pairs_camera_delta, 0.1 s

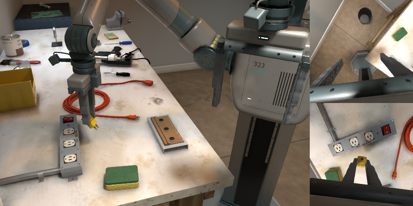R -212 47 870, -4 85 52, 20 -50 84, 28. L 194 10 550, 0 86 51, -88 -24 40, 128. Camera 1510, 1 -86 -51

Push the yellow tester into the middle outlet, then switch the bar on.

R: position x=-17 y=+2 z=-4 rotation rx=+1.2 ry=-10.3 rz=+4.8 grip=-28 | L: position x=-1 y=+0 z=+1 rotation rx=+0.0 ry=+0.0 rz=+0.1
